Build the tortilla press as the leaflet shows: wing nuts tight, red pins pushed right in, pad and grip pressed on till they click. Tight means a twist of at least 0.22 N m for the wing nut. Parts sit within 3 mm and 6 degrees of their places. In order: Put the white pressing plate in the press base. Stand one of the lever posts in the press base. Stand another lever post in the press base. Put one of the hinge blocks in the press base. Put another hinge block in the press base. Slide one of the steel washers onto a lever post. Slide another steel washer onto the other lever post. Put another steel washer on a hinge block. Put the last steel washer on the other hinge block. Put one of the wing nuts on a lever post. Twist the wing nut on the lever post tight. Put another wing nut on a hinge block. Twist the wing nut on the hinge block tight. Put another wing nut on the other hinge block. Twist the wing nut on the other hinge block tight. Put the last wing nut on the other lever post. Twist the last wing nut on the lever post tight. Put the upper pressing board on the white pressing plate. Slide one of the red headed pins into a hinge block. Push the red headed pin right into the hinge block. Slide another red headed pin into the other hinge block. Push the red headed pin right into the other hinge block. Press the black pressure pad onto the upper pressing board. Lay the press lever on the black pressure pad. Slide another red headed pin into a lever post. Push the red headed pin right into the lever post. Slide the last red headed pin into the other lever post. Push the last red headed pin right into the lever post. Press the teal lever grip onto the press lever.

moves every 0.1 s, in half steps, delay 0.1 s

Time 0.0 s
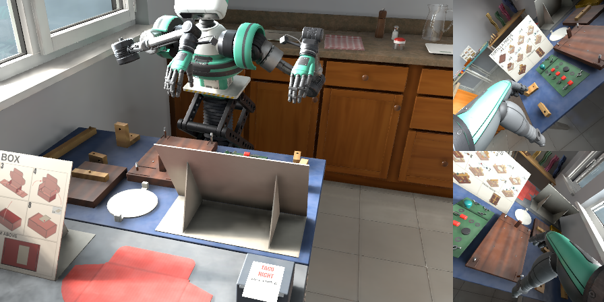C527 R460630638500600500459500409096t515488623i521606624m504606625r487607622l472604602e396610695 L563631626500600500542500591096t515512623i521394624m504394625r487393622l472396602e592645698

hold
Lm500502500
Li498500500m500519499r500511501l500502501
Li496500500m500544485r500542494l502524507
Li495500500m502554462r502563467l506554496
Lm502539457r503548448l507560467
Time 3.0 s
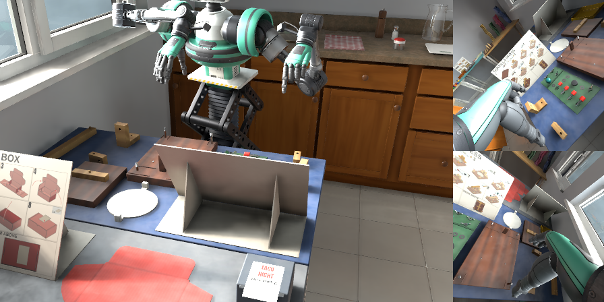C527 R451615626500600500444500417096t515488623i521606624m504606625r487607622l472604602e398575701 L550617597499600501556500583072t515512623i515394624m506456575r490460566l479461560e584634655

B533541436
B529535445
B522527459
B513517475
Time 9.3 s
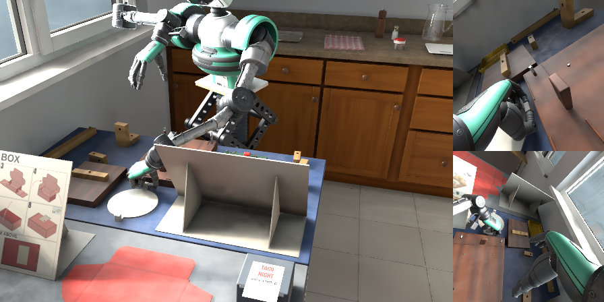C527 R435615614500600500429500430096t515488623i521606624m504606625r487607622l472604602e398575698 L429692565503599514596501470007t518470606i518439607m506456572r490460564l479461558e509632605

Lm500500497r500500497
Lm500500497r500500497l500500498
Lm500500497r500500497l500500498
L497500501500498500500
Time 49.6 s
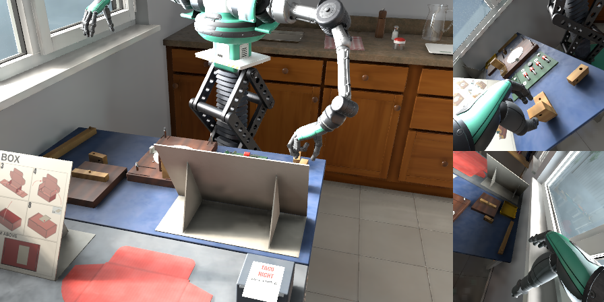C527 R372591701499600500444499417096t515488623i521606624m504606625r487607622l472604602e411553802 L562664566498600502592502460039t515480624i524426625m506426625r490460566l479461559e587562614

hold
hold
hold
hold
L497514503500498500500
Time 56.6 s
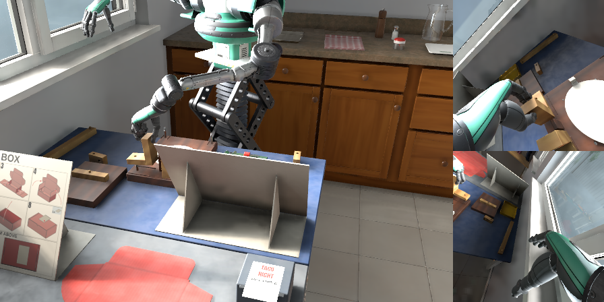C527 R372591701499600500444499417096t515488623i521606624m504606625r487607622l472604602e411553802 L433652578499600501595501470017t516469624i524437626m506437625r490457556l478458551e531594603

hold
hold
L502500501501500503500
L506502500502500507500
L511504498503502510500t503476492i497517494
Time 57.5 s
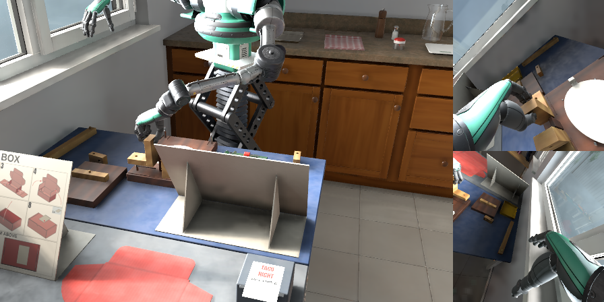C527 R372591701499600500444499417096t515488623i521606624m504606625r487607622l472604602e411553802 L435654578490599505595511469017t515469624i524438626m506437625r490457556l478458551e535596604

L500510500
L500510500
L500510500
L500510500
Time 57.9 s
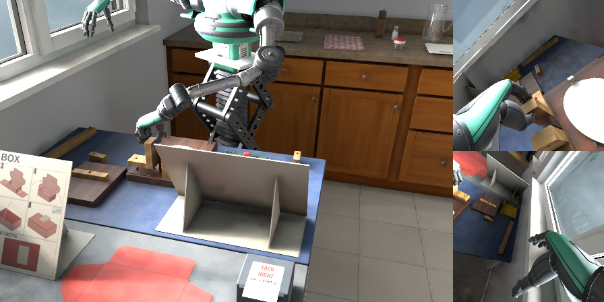C527 R372591701499600500444499417096t515488623i521606624m504606625r487607622l472604602e411553802 L435657578491599505595511469017t515469624i524438626m506437625r490457556l478458551e534597604

L500510500
L500510500
L500510500
L500508500
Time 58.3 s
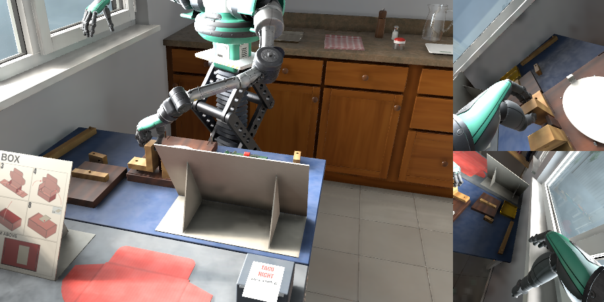C527 R372591701499600500444499417096t515488623i521606624m504606625r487607622l472604602e411553802 L435659578490599505595511469017t515469624i524438626m506437625r490457556l478458551e533598605

L502508501
L502510501
L499510502e500498500
L499510502
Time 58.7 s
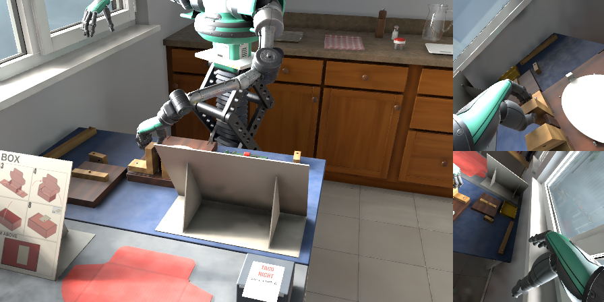C527 R372591701499600500444499417096t515488623i521606624m504606625r487607622l472604602e411553802 L435661578490599505595511469017t515469624i524438626m506437625r490457556l478458551e533599605

L500510500
L500508500
hold
L500498500
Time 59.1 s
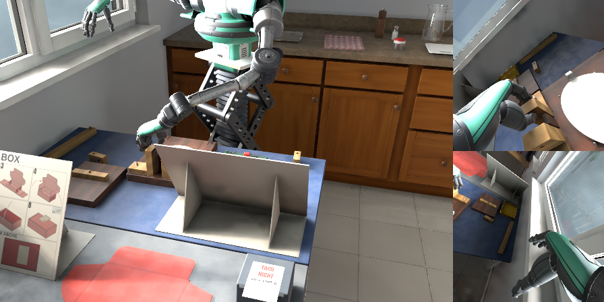C527 R372591701499600500444499417096t515488623i521606624m504606625r487607622l472604602e411553802 L435663578490599505595511469017t515469624i524437626m506437625r490457556l478458551e532599605

hold
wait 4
L502500501t502485496i498511497m500506498
Lt500497500i500502500m500501500
Lt500501500i500499500m500499500
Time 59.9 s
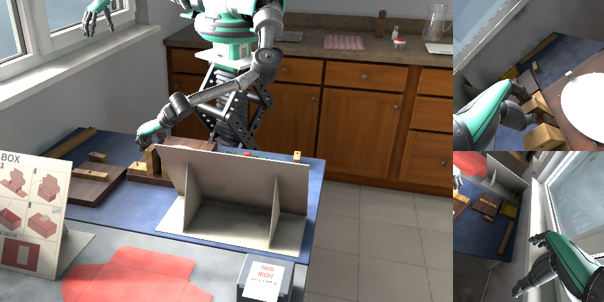C527 R372591701499600500444499417096t515488623i521606624m504606625r487607622l472604602e411553802 L435663578490599505595511469020t515471625i524436626m506436625r490457556l478458551e532599605

Lt500501500i500499500m500499500
Lt500501499i500498499m500498499
Lt500502499i500498499m500498499
Lt500507500i500493500m500493500r500502502l500501502
Lt500506500i500494500m500494501r500502504l500501503
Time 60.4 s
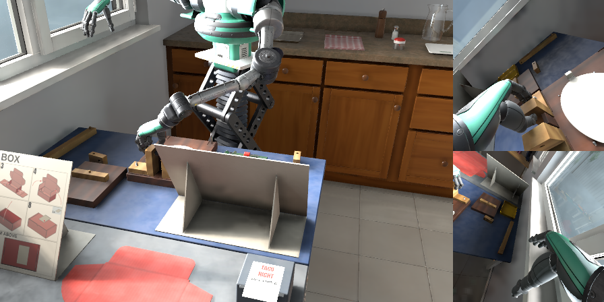C527 R372591701499600500444499417096t515488623i521606624m504606625r487607622l472604602e411553802 L435663578490599505595511469027t515474624i524432625m506432625r490457556l478458551e532599605

Lt500503500i500497500m500497501r500502507l500501503
Ll501502505
L500490500r500500502
L500468500r500500502l500500503
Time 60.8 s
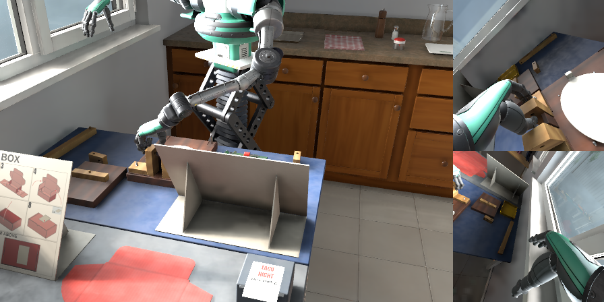C527 R372591701499600500444499417096t515488623i521606624m504606625r487607622l472604602e411553802 L435662578490599505595511469033t515477624i524429625m506429626r490459563l478461557e532599605

L500450500r500500502l500500502
L500446500
L500456500r500500502
L500472500l501500501
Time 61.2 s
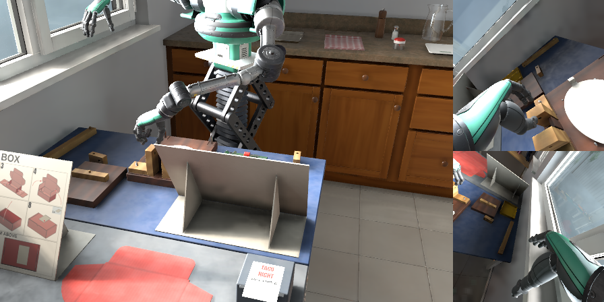C527 R372591701499600500444499417096t515488623i521606624m504606625r487607622l472604602e411553802 L435652578490599505595511469033t515477624i524429625m506429626r490459565l478461559e535595603

L500486500500500500500
hold
hold
hold
B498505508
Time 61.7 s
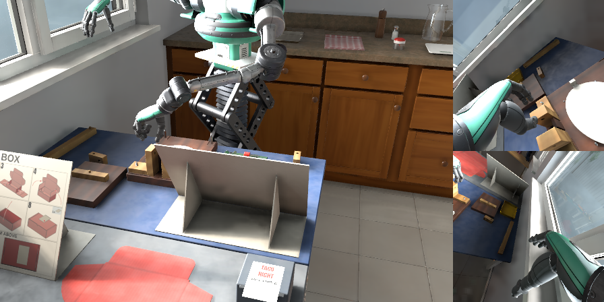C527 R372591701499600500444499417096t515488623i521606624m504606625r487607622l472604602e411553802 L435651578490599505595511469033t515477624i524429625m506429626r490459566l479461559e535595603

B495515523
B490525540
B487532553
L512500496 B485537560
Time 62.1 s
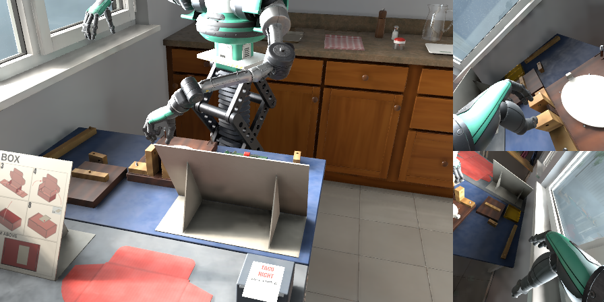C527 R380591687500600499452500412096t515488623i521606624m504606625r487607622l472604602e411553787 L453651570491600504597510477033t515477624i524429625m506429626r490459566l479461559e556595603

B485536558
B487530550
B491521536
B496510517
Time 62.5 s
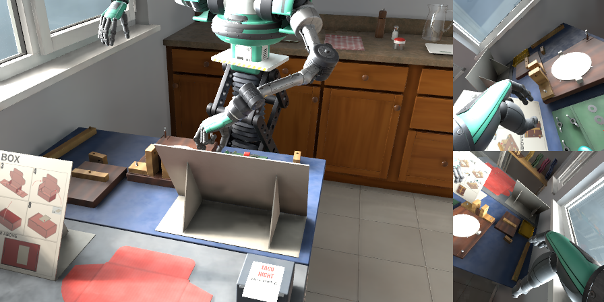C527 R402590661499600500466500406096t515488623i521606624m504606625r487607622l472604602e414553768 L493651557489599502599511493033t515477624i524429625m506429626r490459566l479461559e585595607

hold
hold
hold
hold
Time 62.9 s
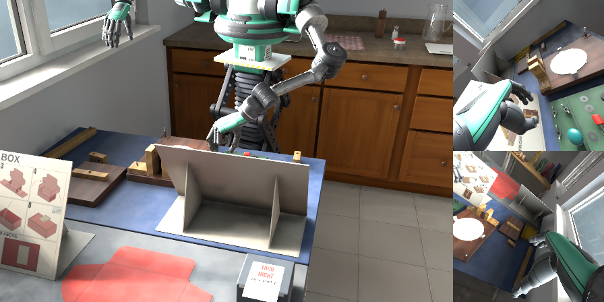C527 R402591660500600500468500405096t515488623i521606624m504606625r487607622l472604602e414553767 L495651557490599502599510495033t515477624i524429625m506429626r490459566l479461559e586595607

hold
hold
hold
hold
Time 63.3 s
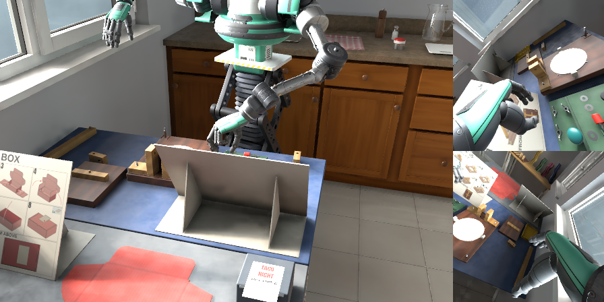C527 R403590660499600500468499405096t515488623i521606624m504606625r487607622l472604602e414553767 L496650557489599502599511495033t515477624i524429625m506429626r490459566l479461559e586595607

L519504517500502500500
L545510535501504498500t500502500i499499500m500499500
L573518553499504497500
L587520566499506497500i500499500m500499500
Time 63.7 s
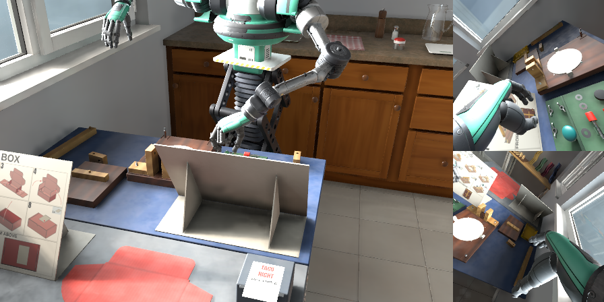C527 R402591660499600500468500405096t515488623i521606624m504606625r487607622l472604602e414553767 L501652562490600502599510493034t515478624i524429626m506429626r490459566l479461559e596594611

L595524575501508496500
L594524577501508496500
L594524577501508496500
L597524576501510496500
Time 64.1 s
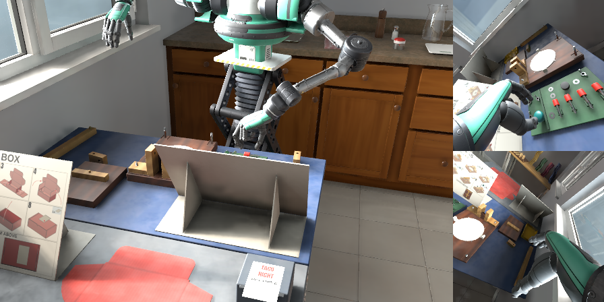C527 R403591660499600500468499405096t515488623i521606624m504606625r487607622l472604602e414553767 L522657578493600501599507488036t515479624i524428626m506428626r490459566l479461559e616587620

L598526576501510496500
L598526576499508496500
L597526576499508496500
L595526575501508496500
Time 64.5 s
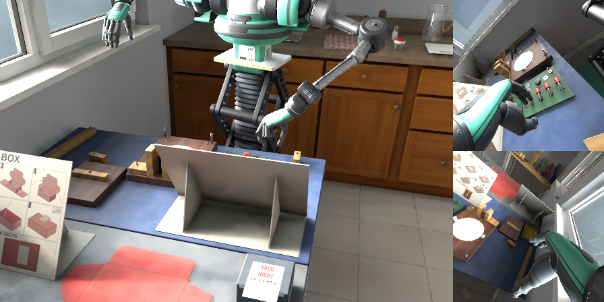C527 R403591660499600500468499405096t515488623i521606624m504606625r487607622l472604602e414553767 L543662595496600501598505482036t515479624i524428626m506428626r490459566l479461559e629570628

L591536572501508496500
L583548565501506496500
L560554546501504496500
L535552527501504498500
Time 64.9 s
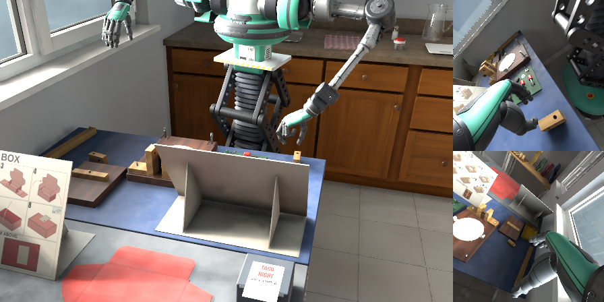C527 R403591660499600500468499405096t515488623i521606624m504606625r487607622l472604602e414553767 L561671610498600502597502478036t515479624i524428626m506428626r490459566l479461559e631560630

L514536513
L507518505
L502508501
L500502500
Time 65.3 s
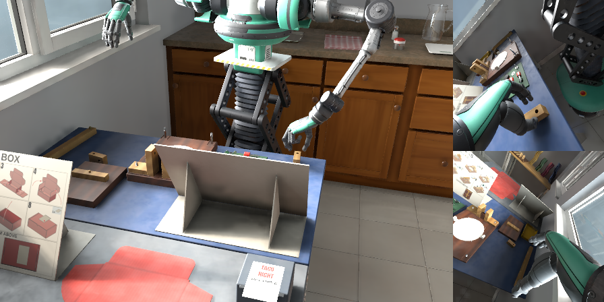C527 R403591660499600500468499405096t515488623i521606624m504606625r487607622l472604602e414553767 L564678612498600502597502476036t515479624i524428626m506428626r490459566l479461559e631564630

hold
hold
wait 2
L502514501498498499500
L504530499498496499500
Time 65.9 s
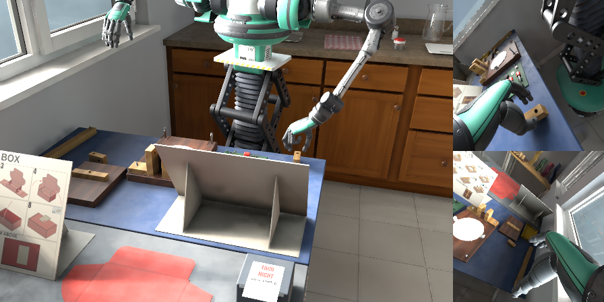C527 R403591660499600500468499405096t515488623i521606624m504606625r487607622l472604602e414553767 L564678612498600502597502477036t515479624i524428626m506428626r490459566l479461559e631564630

L504536501
L502532501
L500522500
L500512500
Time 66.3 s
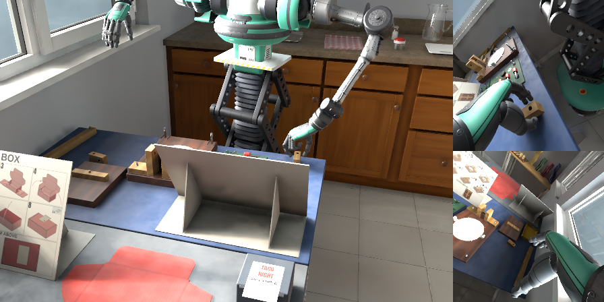C527 R403591660499600500468499405096t515488623i521606624m504606625r487607622l472604602e414553767 L565685612499600501598502478036t515479624i524428626m506428626r490459566l479461559e630570630

hold
hold
Lt500497500i500503500m500503500
Lt500495500i500506500m500506500
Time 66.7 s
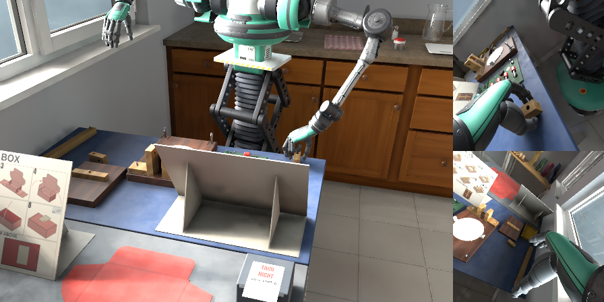C527 R403591660499600500468499405096t515488623i521606624m504606625r487607622l472604602e414553767 L565686612499600501598502478035t515478624i524429626m506429626r490459566l479461559e630571630

hold
L500500500t500496500i500506500m500506500
Lt500497500i500506500m500506500
Lt500497500i500506500m500506500
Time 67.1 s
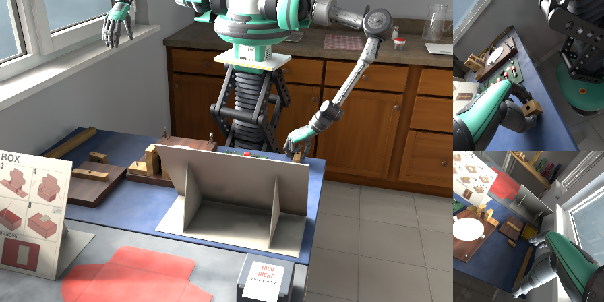C527 R403591660499600500468499405096t515488623i521606624m504606625r487607622l472604602e414553767 L565686612499600501598502478022t515473624i524436626m506436626r490459566l479461559e630571630

Lt501500500i500502499m500501499
Lt501491498i499503499m500503498r500500499l500500499
Lt502483495i498506497m500507496r500500497l500500497
Lt502478493i498510497m500510496
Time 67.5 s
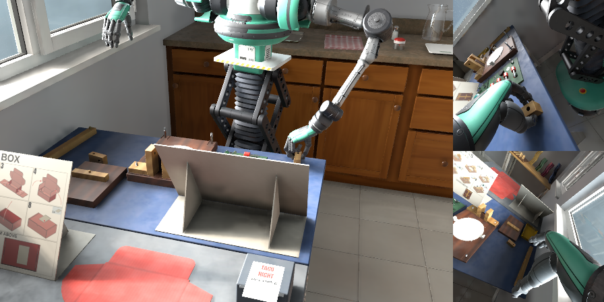C527 R403591660499600500468499405096t515488623i521606624m504606625r487607622l472604602e414553767 L565686612499600501598502478020t515472624i524438625m506438625r490459565l479461558e630571630

Lr500500497l501499497
Li499511497m499510496r500500497
Ll501499498
Lr500500497l500500498
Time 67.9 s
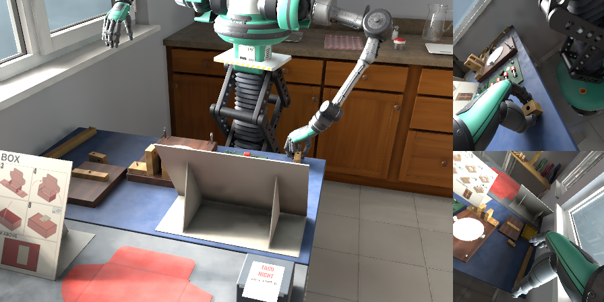C527 R403591660499600500468499405096t515488623i521606624m504606625r487607622l472604602e414553767 L565686612499600501598502478019t515472624i524438625m506438625r490459561l479459555e630571630

hold
L500496500r500499497l500500498
L493474502
L482452504
L451440513t501480494r500499498l500499499
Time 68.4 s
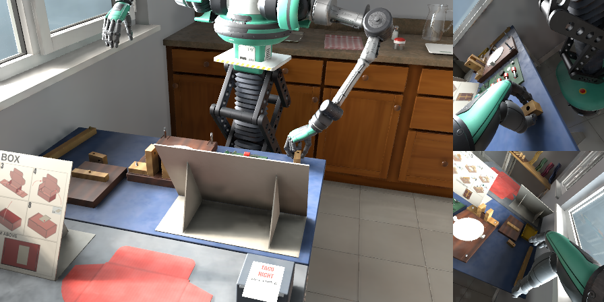C527 R403591660499600500468499405096t515488623i521606624m504606625r487607622l472604602e414553767 L564683612499600501598501478019t515472624i524438625m506438625r490459558l479459552e631567630

L419440521500502500500
L397452528
L386466530500502500500
L382472529e477570486
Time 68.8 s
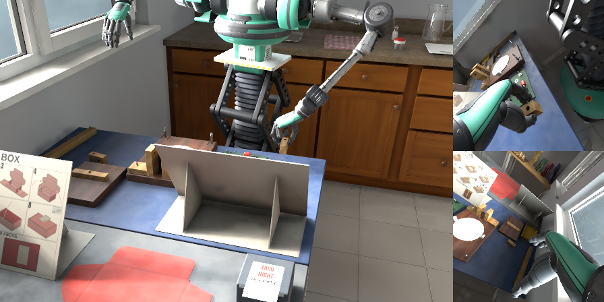C527 R403591660499600500468499405096t515488623i521606624m504606625r487607622l472604602e414553767 L546671617499600501597501477019t514472624i524438625m506438625r490458556l478459552e629571629

L380474528500502500500e464582481
L379476530e454588480
L381476531499502502500e443588480
L381476531
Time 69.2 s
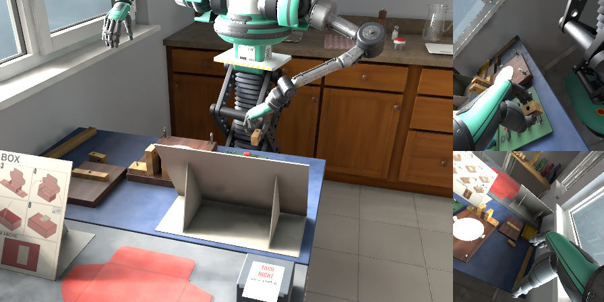C527 R403591660499600500468499405096t515488623i521606624m504606625r487607622l472604602e414553767 L520666624499600501597501475019t514472624i524438625m506438625r490458556l478459551e620589624

L382476529500502500500
L384478530500502500500
L388480529
L411494524
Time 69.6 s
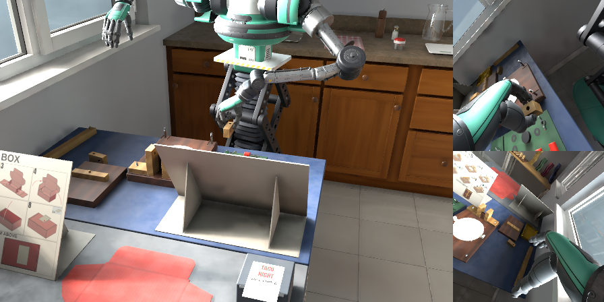C527 R403591660499600500468499405096t515488623i521606624m504606625r487607622l472604602e414553767 L495661630499600501596501473019t514472624i524438625m506438625r490458556l478459551e600606621

L437506516499502502500
L467512510
L490512505
hold
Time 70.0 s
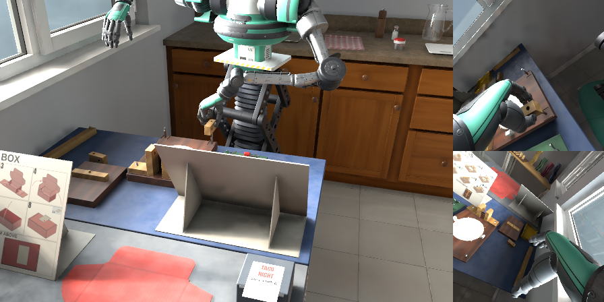C527 R403591660499600500468499405096t515488623i521606624m504606625r487607622l472604602e414553767 L484662633499600501596501472019t514472624i524438625m506438625r490458556l478459551e591611621

L500502500
hold
hold
hold
Lt503479493r500499499l500500499
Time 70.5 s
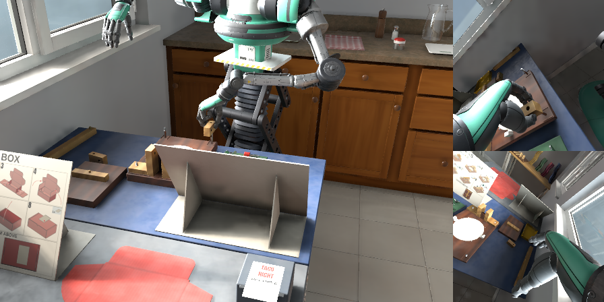C527 R403591660499600500468499405096t515488623i521606624m504606625r487607622l472604602e414553767 L484663633498600501596502472019t514472624i524438625m506438625r490458556l478459551e591611621

hold
hold
L502500501500498500500
L501500503500496500500
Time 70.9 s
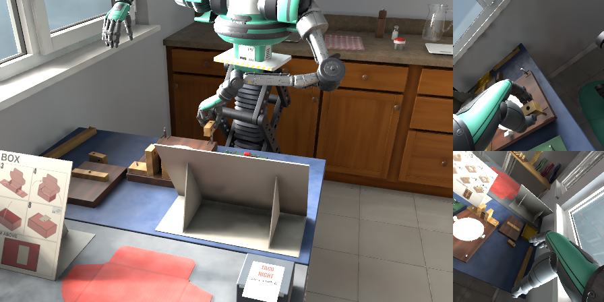C527 R403591660499600500468499405096t515488623i521606624m504606625r487607622l472604602e414553767 L484663633498600501596502473019t515472624i524438625m506438625r490457556l478459551e591611621

L501504504
L499506502
L500510500
L500510500
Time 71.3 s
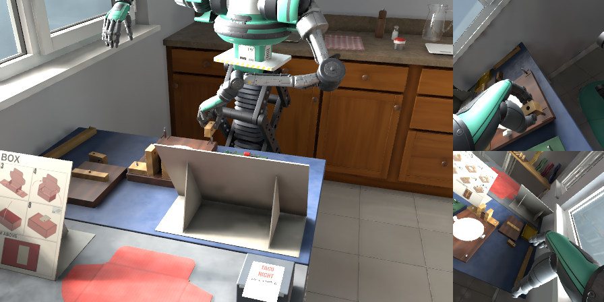C527 R403591660499600500468499405096t515488623i521606624m504606625r487607622l472604602e414553767 L484664633498600501596502474019t515472624i524438625m506438625r490457556l478459551e592612622

L500510500
L500510500
L500510500
L502510501
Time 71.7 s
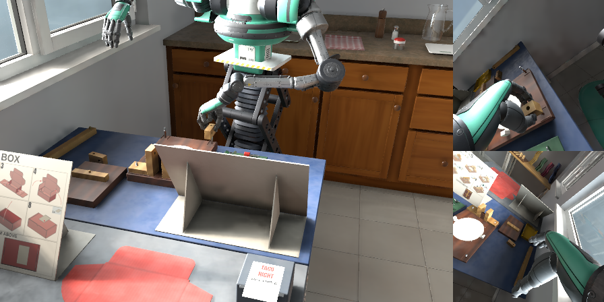C527 R403591660499600500468499405096t515488623i521606624m504606625r487607622l472604602e414553767 L484667633498600501597502474019t515472624i524438625m506438625r490457556l478459551e591612623

L502510501
L500510500
L499510502
L500510500
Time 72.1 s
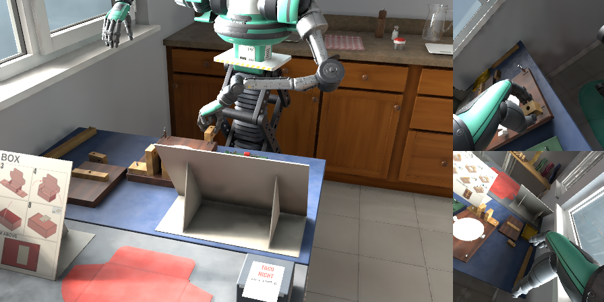C527 R403591660499600500468499405096t515488623i521606624m504606625r487607622l472604602e414553767 L484669634498600501596502474019t515472624i524438625m506438625r490457556l478459551e591613623

L500510500
L500510500
L500510500
L502510501
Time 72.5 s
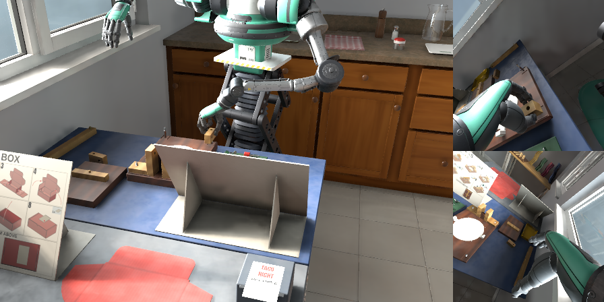C527 R403591660499600500468499405096t515488623i521606624m504606625r487607622l472604602e414553767 L484671634498600501597502474019t515472624i524438625m506438625r490457556l478459551e591614624

L502510501
L500510500
L500510500
L500508500
